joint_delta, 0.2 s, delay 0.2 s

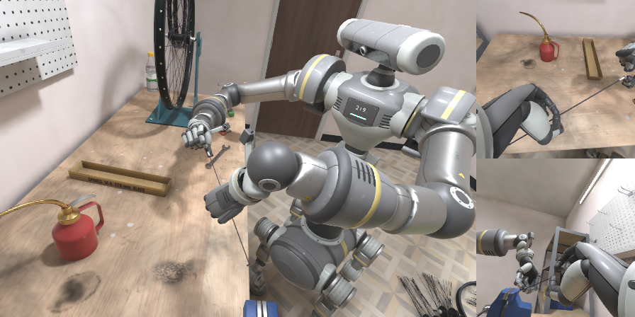R joints 47 65 -43 108 21 23 77, 605 -171 1093, 35 88 -31, 54 7 84, 5, tips 14 27 91, 15 52 92, 5 37 62, -8 34 55, -18 33 50. L joints 95 16 -69 67 94 -80 39, 645 -54 1045, -59 -32 -74, -79 42 45, 0, tips 14 -33 91, 16 -43 92, 6 -37 57, -8 -34 51, -18 -34 47. Torso joints 223. Camera 938 215 1413, -64 -55 -54, -71 69 13

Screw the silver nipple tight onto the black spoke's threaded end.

R627421453308241867344499t500500500i500500500m500500500r500500500l501500500 Lt500498499i500502499m500500500r500500500l500500500
